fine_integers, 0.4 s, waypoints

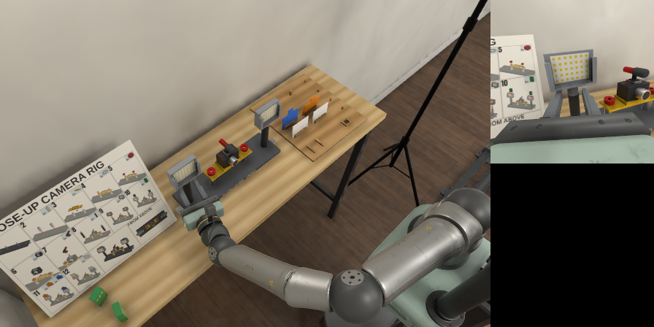R 614 410 134, 97 -24 -2, -24 -97 -1, 37. Base. Camera 85 679 1060, 42 -39 -82, -67 -74 1
61404,40995,13359,21181,-2597,20776,3748,0,0,0

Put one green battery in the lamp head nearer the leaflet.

58571,43389,12510,23531,-936,16866,4748,0,-11,-1
